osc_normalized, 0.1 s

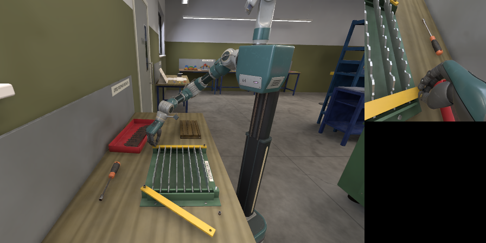R 536 -231 59, 0 -2 -100, 96 29 -1, 0, tips 16 38 124, 24 53 125, 6 52 125, -10 41 57, -22 41 52. Base. Camera 841 584 553, -47 -79 -38, -86 51 2

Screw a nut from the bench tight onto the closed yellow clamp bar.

[0.002, -0.002, 0.000, -0.005, -0.001, -0.315, 1.00, 0.000, 0.000, 0.000, 0.000, 0.000, 0.000, 0.000, 0.000, 0.000, 0.000, 0.000, 0.000, 0.000, 0.000, 0.000, 0.000, 0.000, 0.000]
